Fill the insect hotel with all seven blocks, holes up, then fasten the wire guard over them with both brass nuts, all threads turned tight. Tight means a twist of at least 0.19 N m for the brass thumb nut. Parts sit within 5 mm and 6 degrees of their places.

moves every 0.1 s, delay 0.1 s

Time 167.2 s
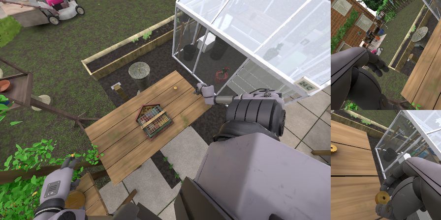C569 R570709378500600500503500600023t515526624i522564626m505564625r488542557l473539552e618606313 L406634234471594518518524405072t515496624i524410626m505410625r489460566l473462559e474650180 E440569

R499488500r500501499l500501499
hold
hold
hold
hold
R491500495500495500500
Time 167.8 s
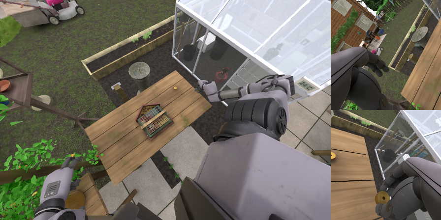C569 R570704378500600500503500600023t515526624i522564626m505564626r488543556l472540551e618601317 L405634234471594518518524405072t515496624i524410626m505410625r489460566l473462559e474650180 E440569

R482500489500490500500
R473499483500486500500
R469498481500483500500
R467498480500481501500
R467499480500482501500
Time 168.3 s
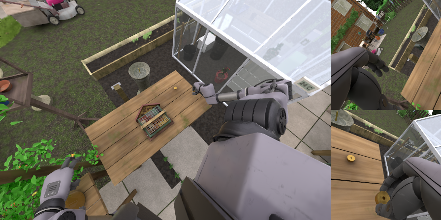C569 R558704370501600500481500598023t515526624i522564626m505564626r488543556l472540551e619607312 L405634234471594518518524405072t515496624i524410626m505410625r489460566l473462559e474650180 E440569

R466499479500482500500
R466499479500481500500
R466498479500481500500
R466498479500481501500
R466499479500481501500
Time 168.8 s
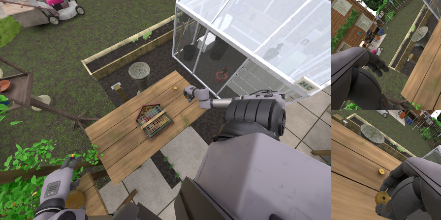C569 R541703359500600500449500586023t515526624i522564626m505564626r488543556l472540551e616617303 L406634234471594518518524405072t515496624i524410626m505410625r489460566l473462559e474650180 E440569

R466499479500481500500
R466498480500482500500
R466498480500481500500
R468499480500481500500
R467498479499481500500
